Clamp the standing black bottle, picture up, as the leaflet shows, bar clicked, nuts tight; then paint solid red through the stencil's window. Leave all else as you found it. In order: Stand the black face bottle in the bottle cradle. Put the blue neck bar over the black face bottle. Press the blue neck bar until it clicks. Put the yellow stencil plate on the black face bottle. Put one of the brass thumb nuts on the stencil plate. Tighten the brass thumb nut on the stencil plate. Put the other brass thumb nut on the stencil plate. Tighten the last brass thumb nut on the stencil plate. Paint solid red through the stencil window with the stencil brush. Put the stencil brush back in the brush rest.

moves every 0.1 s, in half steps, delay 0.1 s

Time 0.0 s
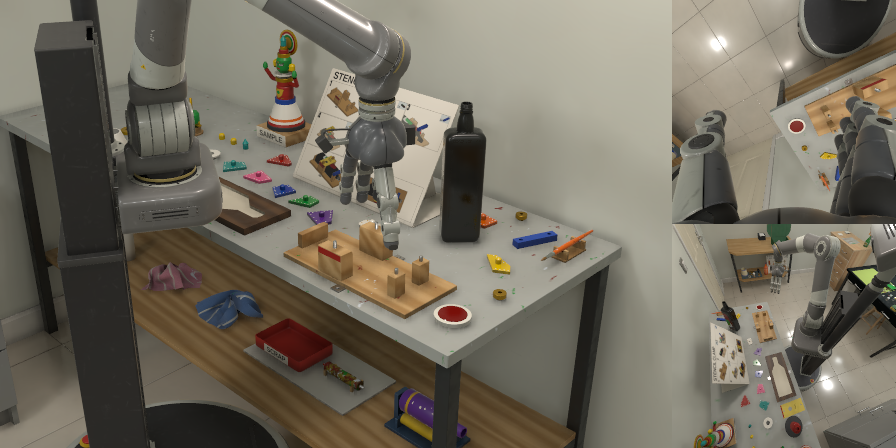C526 R516665599500600500477500597152t500408676i530590678m500590678r470590678e431561636

hold
Ri500503499r500503499
Ri500513494r500513494
Ri500520490r500520490
Ri500528483r500528483
Ri500521485r500521485
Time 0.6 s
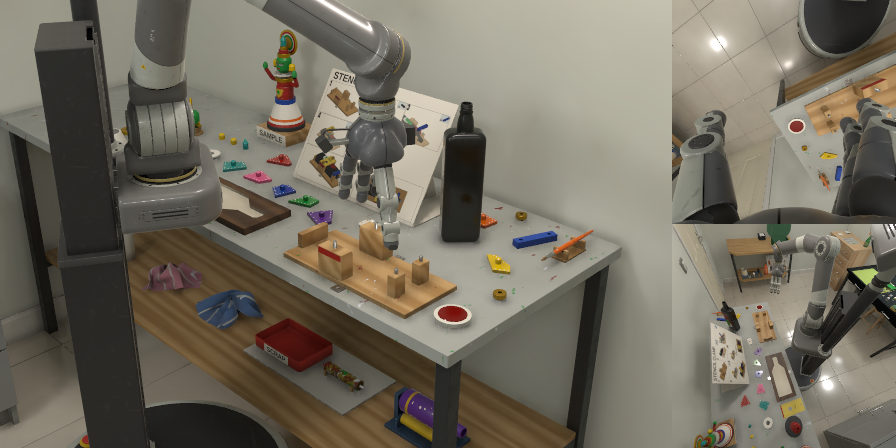C526 R516665599500600500477500597152t500408676i530606671m500590678r470606671e431561636

Ri500511491r500511491
Ri500505496r500505496
hold
Rt500501500i500507494m500499500r500507494
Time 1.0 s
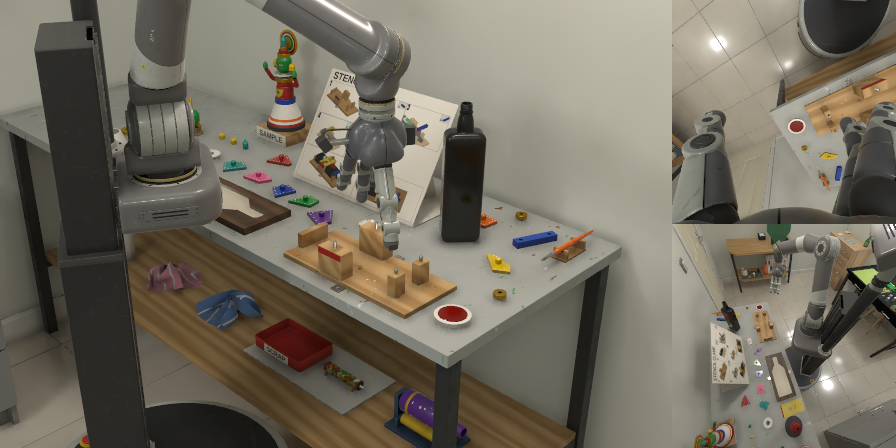C526 R516665599500600500477500597152t500407676i530619662m500590678r470619662e431561636

R505498509500506500500t500509500m500491500
R513498523500512500500t500512500m500488500
R522496539500522500500t500511499m500489499
R532494553500530500500t500509499m500490499
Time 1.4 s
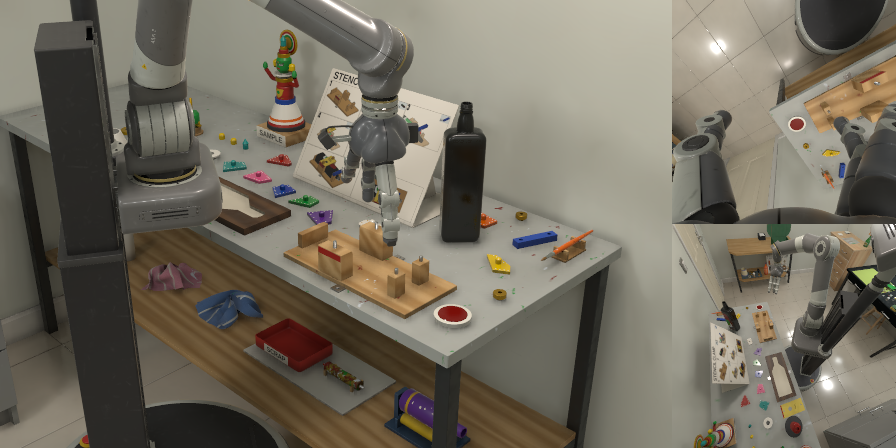C526 R518665602500600500484500599139t500417677i530625657m500579679r470625657e432561637

R536494560500534500500t500507500m500490500
R538494564500536500500t500507500m500495500
R538492564500536500500t500507500m500496500
R538492564500536500500t500499501i500499500m500494501r500499500
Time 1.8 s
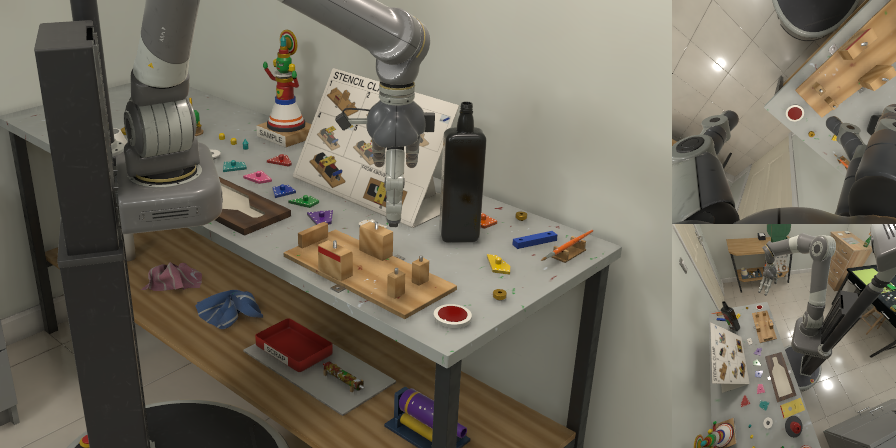C526 R526663616500600500511500599121t500426676i530625657m500570678r470625657e436561641

R537492562500538500500t500508502i500497503m500478501r500497503
R537494562502538499500t500502500i500501499m500499500r500501499
R538494564501536498500t500503499i500501499m500505499r500501499
R538492564499536498500m500511499
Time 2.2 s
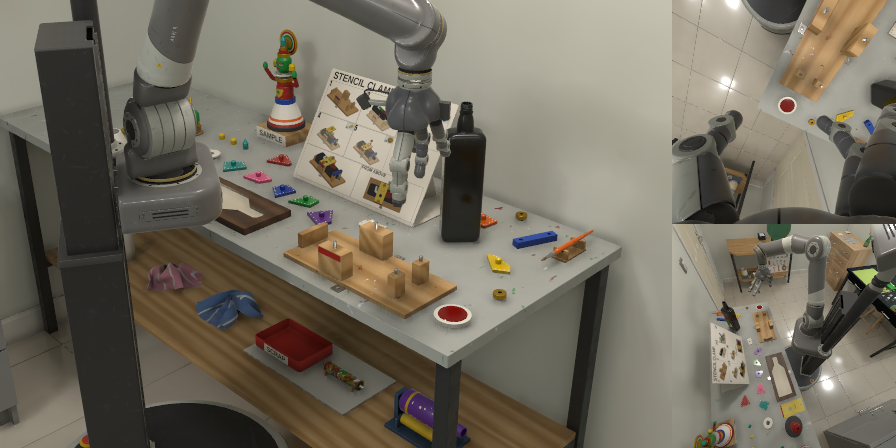C526 R534662630500600500539500592106t500430677i530624658m500560679r470624658e441561644

R538492564500536500500t500500499i500502498r500502498
R538494564502536499500i500504496r500504496
R539494563502536499500
R538492564500536500500
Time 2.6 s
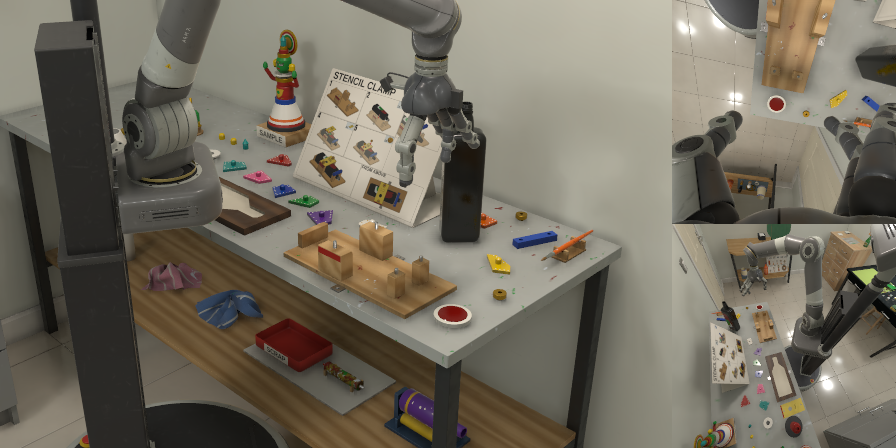C526 R543660644500600500564500577113t500430676i530622660m500567678r470622660e447563646

R538492564499536498500
R538494564499536498500e532512509
R537494562500536500500
R538494564502536499500
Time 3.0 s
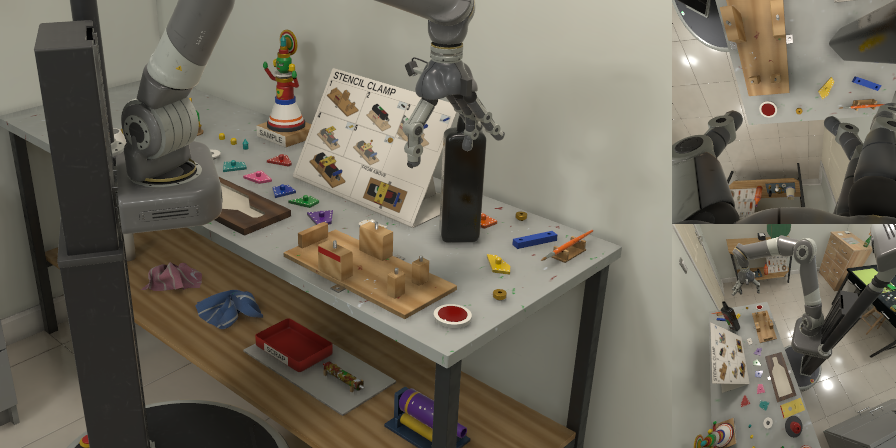C526 R551658658500600500583501555113t500430676i530622660m500567678r470622660e455565649

R538492566501538498500
R538492564499538498500
R538492564500536500500
R538494564500536500500
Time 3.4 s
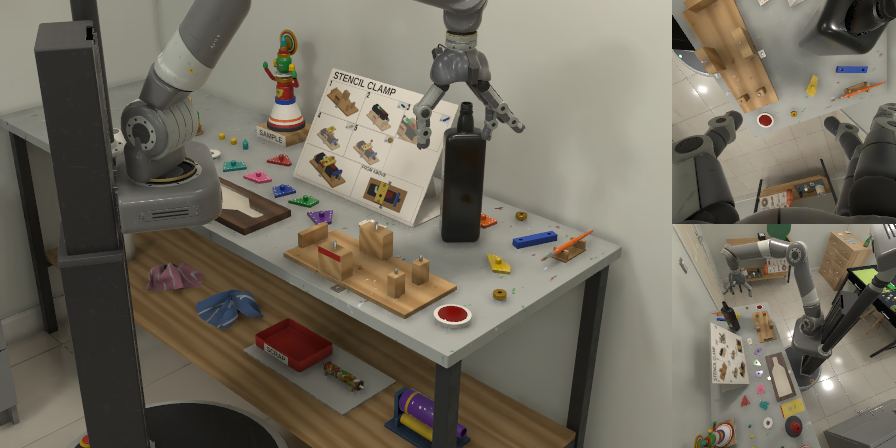C526 R560657673500600500596500529113t500430676i530622660m500567678r470622660e463569654

R535496571499534498500
R534500582499532498500
R527508592501524498500
R517516599502514499500
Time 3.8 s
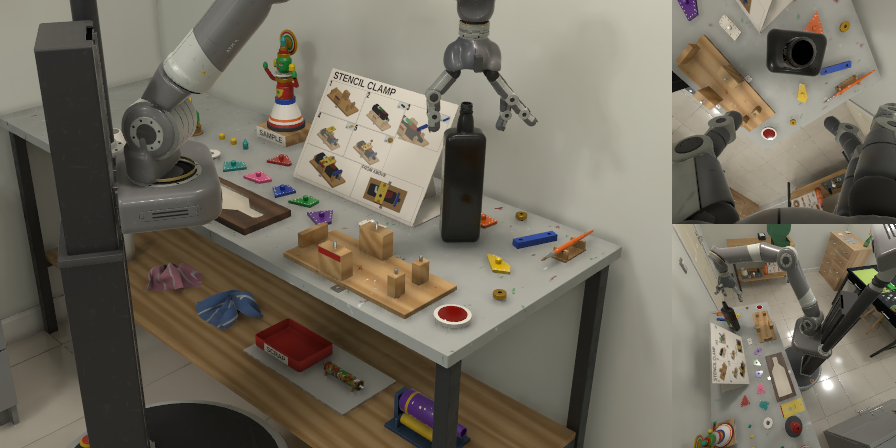C526 R568656689500600499600500503113t500430676i530622660m500567678r470622660e473574661

R505518588
R501516568499500498500e516514520
R501510539e509508508
Re503502503
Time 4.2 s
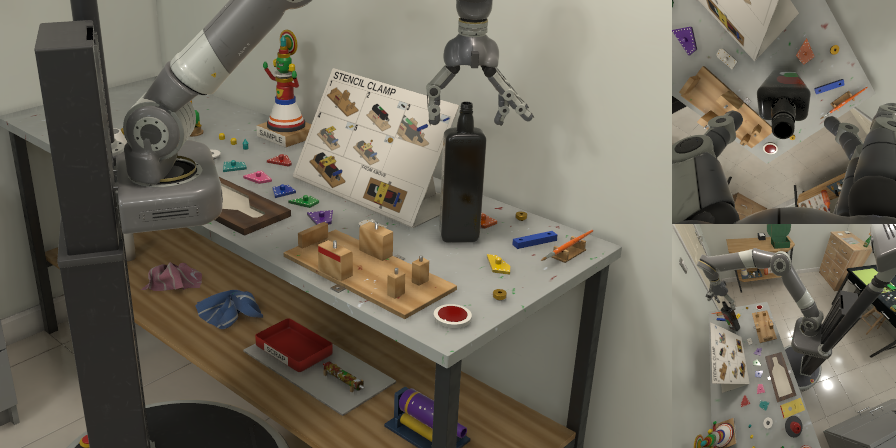C526 R569660707500600499600500499113t500430676i530622660m500567678r470622660e479578669

hold
hold
hold
R500502500t500501500i500503497m500499500r500503497
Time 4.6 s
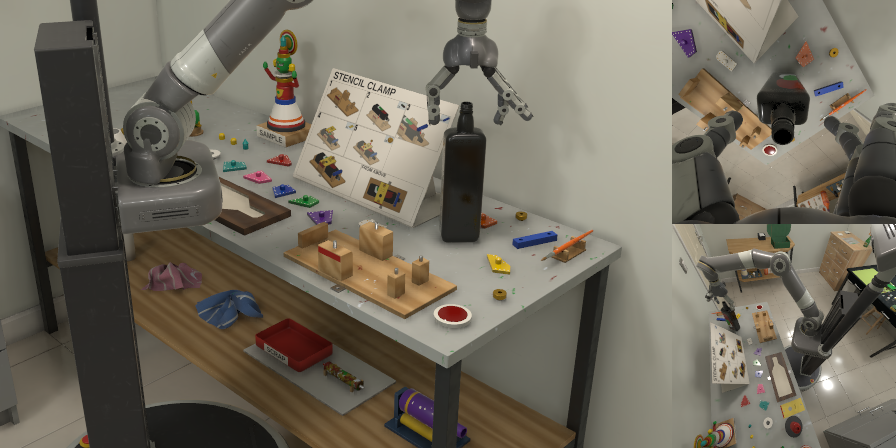C526 R569660708500600500600500499113t500430676i530622660m500567678r470622660e479579669

R500516500t500505500m500495500
R500534500
R500546500m500495500
R500550500m500495500
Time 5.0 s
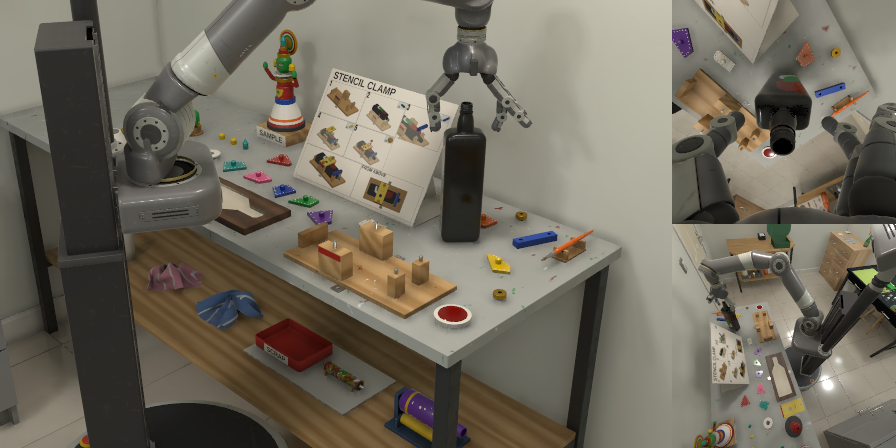C526 R569665708500600500600500499106t500434676i530621660m500563678r470621660e480579669

R500548500500498500500t500502500m500495500
R502540499t500503500m500495500
R502522499t500504500m500495500
Rt500504500m500495500
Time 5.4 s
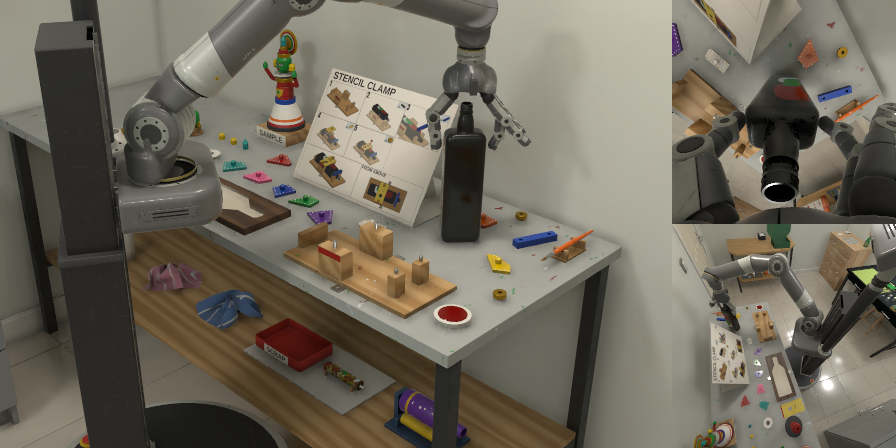C526 R569675708500600499600500500098t500436676i530621660m500558678r470621660e482582669

Rt500504500m500495500
Rt500504500m500495500
Rt500504500m500495500
Rt500504500m500495500
Rt500504500m500495500
Ri500503497m500493500r500503497
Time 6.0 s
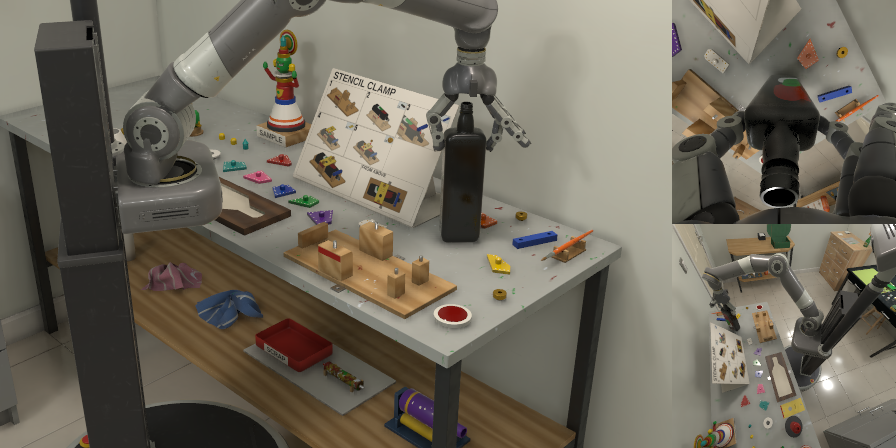C526 R569675708500600500600500500085t500442676i530621660m500550678r470621660e482582669

Rt500514499i500500499m500477496r500500499
Rt500525497i500497503m500462491r500497503
R498500501t500529496i500494504m500458488r500494504
Rt500531496i500494504m500456488r500494504
Ri500493505r500493505
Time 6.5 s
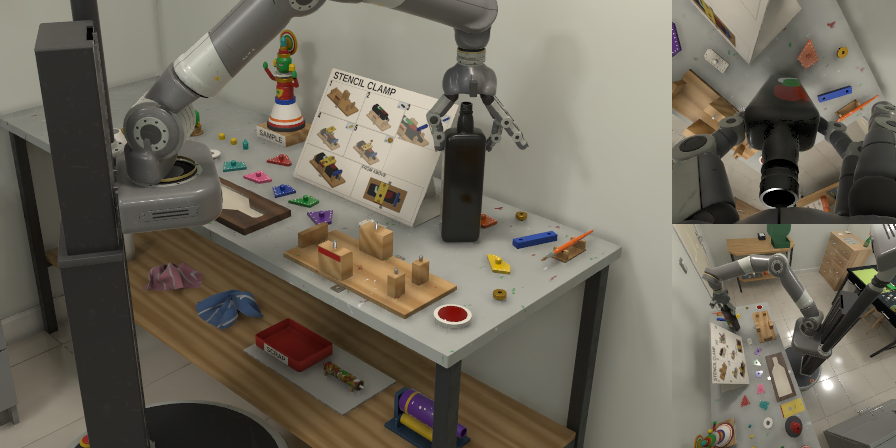C526 R569675708500600500600500500081t500444676i530615665m500548678r470615665e482582669

R500496500i500492505r500492505
R498476501i500492505r500492505
R494454500500498500500i500493504r500493504
R472434498502490499500i500493504r500493504
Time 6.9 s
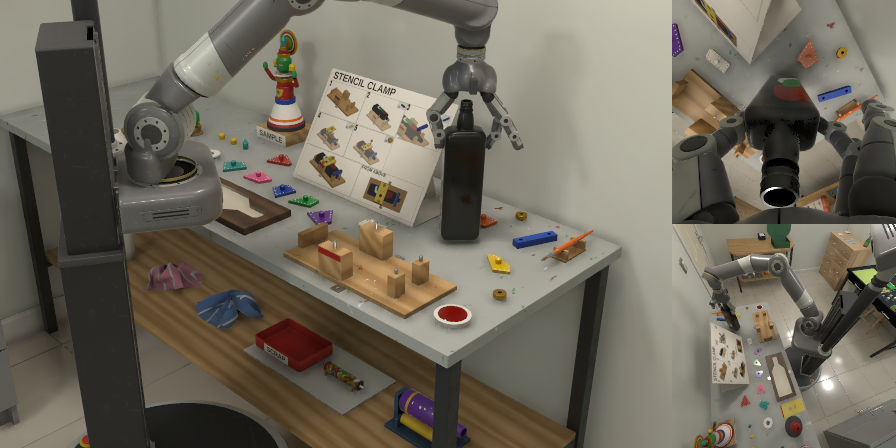C526 R569673708500600500600500500080t500444676i530606671m500548678r470606671e482581669

R449426496500484500500
R427428494500478500500i500495503r500495503
R415438494500474500500
R405450490501472502500e414448486
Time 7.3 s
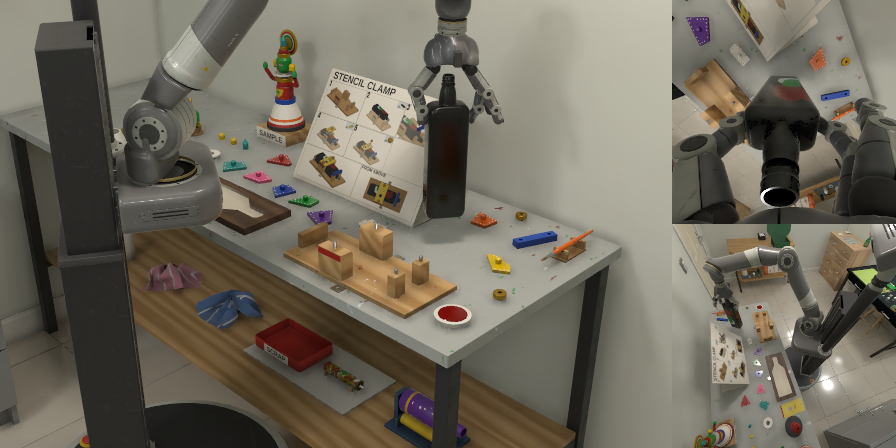C526 R557658707501600500599499514080t500444676i530599675m500548678r470599675e470571667

R399460488499470502500e409452489
R397476484499470502500
R395488485501472502500
R394498481499472502500
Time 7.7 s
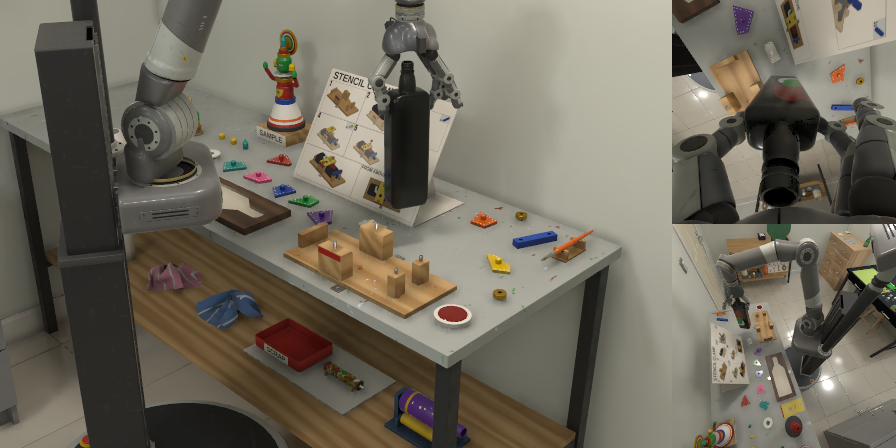C526 R535651704501600500593499536080t500444676i530598676m500548678r470598676e449560666

R394506479499472502500
R397512476499472504500
R400514473499472504500
R408518463501474502500
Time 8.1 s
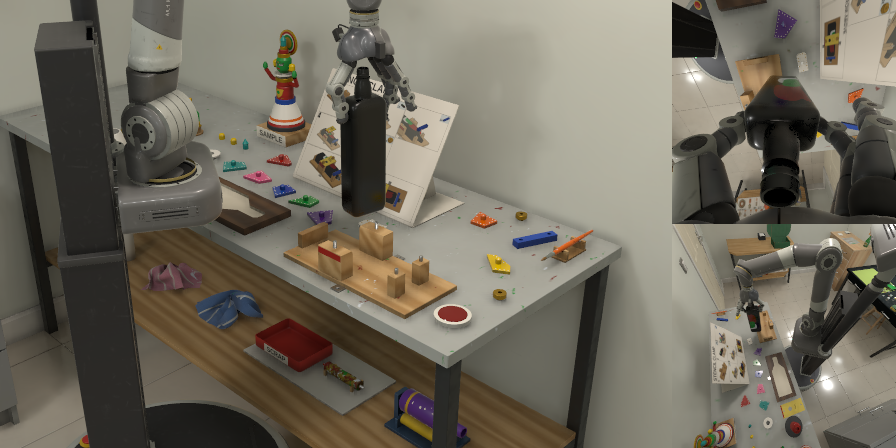C526 R512654699501600500583499556080t500444676i530598676m500548678r470598676e424554673

R419524457501476502500
R444530464499482502500
R472532477499490502500
R490520488
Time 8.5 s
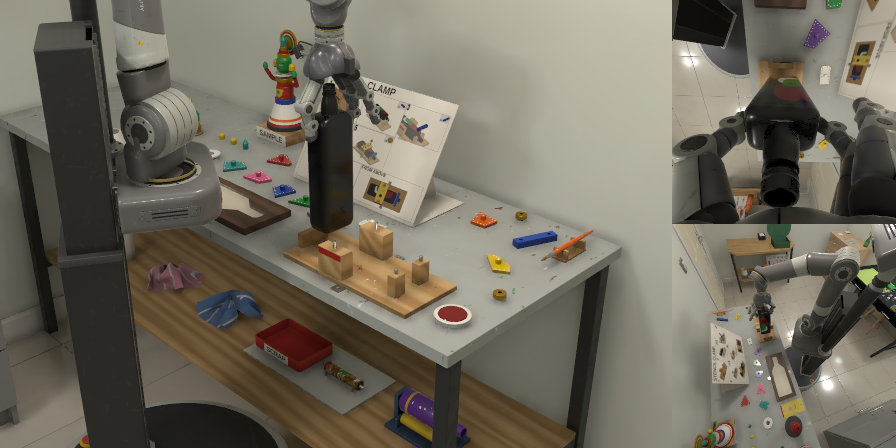C526 R496660692501600500573499568080t500444676i530598676m500548678r470598676e405554682

hold
hold
hold
hold
